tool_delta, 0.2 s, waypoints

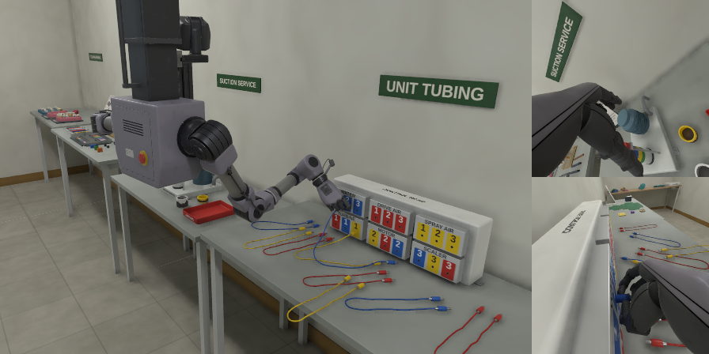R 320 607 1497, 54 79 29, 28 16 -95, 0, tips 8 44 105, 22 62 110, 5 45 63, -12 43 56, -28 40 51. L -364 433 1974, -18 94 30, -60 14 -79, 96, tips 15 12 123, 26 -105 124, 5 -106 125, -16 -106 122, -40 -102 103. Base. Camera 730, 0 31 95, 100 -1 0

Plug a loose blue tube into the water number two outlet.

R510490502502501499500t513522481i498467474m500500500r500500500l500500500 L499496499500500500500 B500500500
